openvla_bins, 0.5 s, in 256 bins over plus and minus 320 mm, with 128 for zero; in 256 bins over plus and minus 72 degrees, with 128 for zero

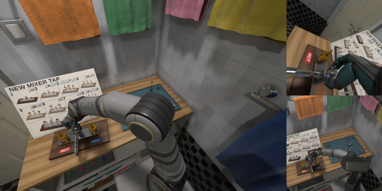R -341 165 575, 1 72 70, -96 -18 21, 34, tips 13 15 105, 20 62 105, 5 62 105. Base. Camera 623, 0 -72 -69

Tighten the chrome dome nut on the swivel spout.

128 128 127 128 57 60 105 128 128 128 128 128 128 128 128 128 128 128 128
